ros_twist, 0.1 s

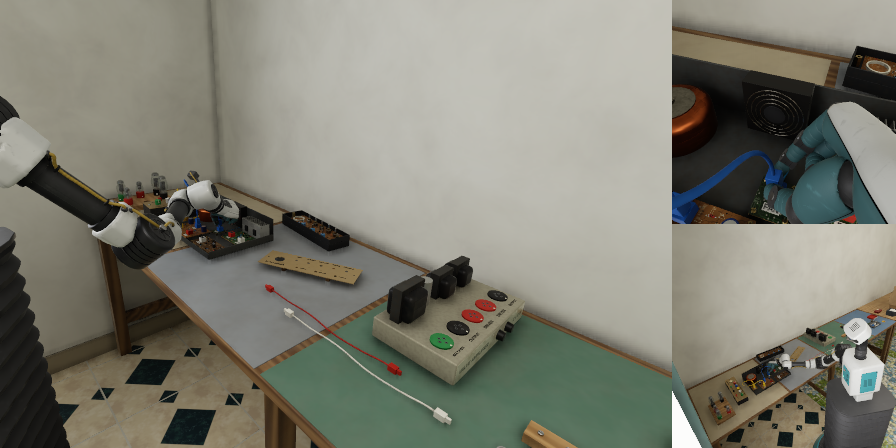R 560 -534 52, 51 24 -82, 50 -86 6, 1, tips 16 34 124, 16 56 125, 7 45 63, -10 42 56, -22 41 51. Base. Camera -713 -579 522, 90 -27 -35, -26 -96 5

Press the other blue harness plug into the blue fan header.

twist: {linear: {x: 0.003, y: -0.002, z: 0.002}, angular: {x: 0.08, y: -0.09, z: -0.05}}
gripper: {position: 0.000}
thumb: {thumb_x: 0.000, thumb_y: 0.000, thumb_z: 0.000}
index: {index_x: 0.000, index_y: 0.000, index_z: 0.000}
middle: {middle_x: 0.000, middle_y: 0.000, middle_z: 0.000}
ring: {ring_x: 0.000, ring_y: 0.000, ring_z: 0.000}
little: {little_x: 0.000, little_y: 0.000, little_z: 0.000}
cmd_vel: {linear: {x: 0.000, y: 0.000}, angular: {z: 0.00}}
